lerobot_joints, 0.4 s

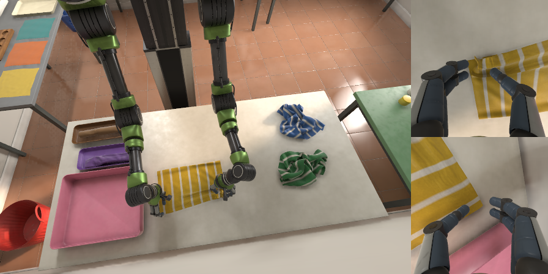R joints -6 33 59 17 -105 22, 684 -121 66, 39 7 -92, 88 -31 36, 36, tips 0 -27 146, 12 26 146, -12 26 146. L joints 4 26 68 42 -95 72, 653 181 68, 20 -5 -98, -22 -98 0, 38, tips 0 28 146, 12 -27 147, -12 -27 147. Torso joints 681. Base. Camera 822 88 1057, -44 5 -90, 14 99 -1
{"right_j1.pos": -6.2, "right_j2.pos": 32.7, "right_j3.pos": 58.6, "right_j4.pos": 16.7, "right_j5.pos": -104.7, "right_j6.pos": 22.1, "right_grip.pos": 28, "right_thumb_x.pos": 0.0, "right_thumb_y.pos": -27.0, "right_thumb_z.pos": 145.6, "right_index_x.pos": 11.5, "right_index_y.pos": 26.1, "right_index_z.pos": 146.4, "right_middle_x.pos": -11.5, "right_middle_y.pos": 25.6, "right_middle_z.pos": 146.4, "left_j1.pos": 4.2, "left_j2.pos": 25.8, "left_j3.pos": 68.3, "left_j4.pos": 41.7, "left_j5.pos": -95.0, "left_j6.pos": 72.4, "left_grip.pos": 30, "left_thumb_x.pos": 0.0, "left_thumb_y.pos": 27.8, "left_thumb_z.pos": 145.7, "left_index_x.pos": 11.5, "left_index_y.pos": -27.3, "left_index_z.pos": 146.7, "left_middle_x.pos": -11.5, "left_middle_y.pos": -27.2, "left_middle_z.pos": 146.8, "t1.pos": 680.8, "forward.pos": 0.0, "left.pos": 0.0, "turn_left.pos": 0.0}

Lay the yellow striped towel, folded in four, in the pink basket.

{"right_j1.pos": -6.5, "right_j2.pos": 32.5, "right_j3.pos": 62.3, "right_j4.pos": 27.6, "right_j5.pos": -105.5, "right_j6.pos": 42.6, "right_grip.pos": 35, "right_thumb_x.pos": 0.0, "right_thumb_y.pos": -31.5, "right_thumb_z.pos": 145.6, "right_index_x.pos": 11.5, "right_index_y.pos": 30.2, "right_index_z.pos": 146.4, "right_middle_x.pos": -11.5, "right_middle_y.pos": 30.0, "right_middle_z.pos": 146.4, "left_j1.pos": 1.0, "left_j2.pos": 21.0, "left_j3.pos": 80.6, "left_j4.pos": 40.4, "left_j5.pos": -98.5, "left_j6.pos": 86.1, "left_grip.pos": 35, "left_thumb_x.pos": 0.0, "left_thumb_y.pos": 31.7, "left_thumb_z.pos": 145.8, "left_index_x.pos": 11.5, "left_index_y.pos": -29.5, "left_index_z.pos": 146.7, "left_middle_x.pos": -11.5, "left_middle_y.pos": -29.3, "left_middle_z.pos": 146.8, "t1.pos": 680.8, "forward.pos": 0.0, "left.pos": 0.0, "turn_left.pos": 0.0}
